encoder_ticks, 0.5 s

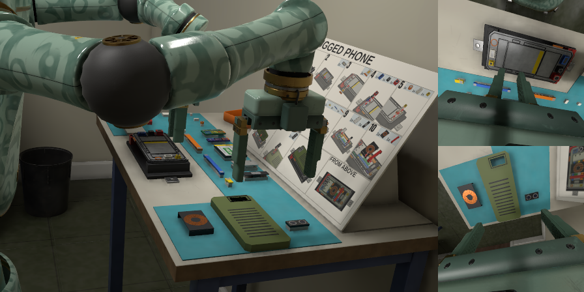R joints 112 66 -87 98 -128 122 -99, 529 -386 110, 1 0 -100, 100 1 1, 110. L joints 113 0 -94 89 130 -104 123, 462 -76 65, -1 0 -100, -2 100 0, 25. Torso joints 182. Base. Camera 167 -1055 403, 35 88 -33, 94 -34 10
3328,2799,1061,3168,589,3432,917,110,3328,2047,982,3066,3522,864,3447,25,182,0,0,2048

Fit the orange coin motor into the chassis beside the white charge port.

3327,2800,1061,3169,589,3431,918,110,3306,2220,996,3106,3511,822,3336,25,182,0,0,2048
